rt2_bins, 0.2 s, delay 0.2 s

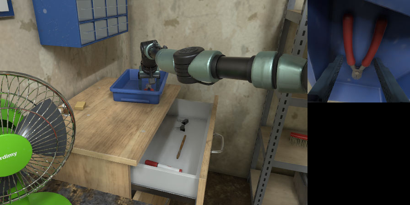R 560 -476 166, 17 -47 -86, 94 35 0, 62. Camera 247 468 558, 27 -87 -42, -96 -30 1

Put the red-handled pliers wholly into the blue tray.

0 128 128 141 128 128 128 58
